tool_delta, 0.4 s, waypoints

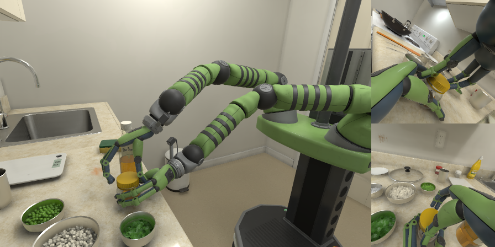R -151 341 486, -4 93 -35, -99 -8 -10, 78, tips 15 -6 144, 23 87 144, 6 87 144. L -170 386 495, -94 31 -15, -12 12 99, 64, tips 15 -2 147, 24 -80 145, 7 -82 145. Camera 408, 1 34 94, 100 -2 0

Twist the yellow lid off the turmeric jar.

R502501500481495548499t500499500i500500500m500500500 L497501501500500499485t502482502i498522495m499512497
